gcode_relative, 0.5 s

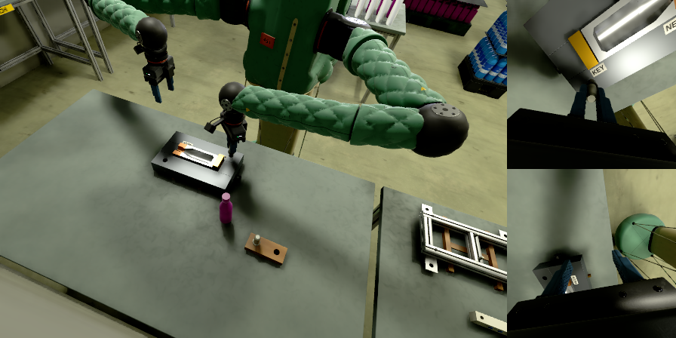R 540 -255 169, 0 1 -100, -99 -15 0, 71. L 570 49 92, 1 0 -100, -60 -80 -1, 17. Base. Camera 1098 354 763, -57 -23 -79, -48 87 9

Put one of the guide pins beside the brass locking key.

T2 G91 G1 X0.6 Y-0.1 Z-10.6 A0.0 B0.0 C0.0 S0.0
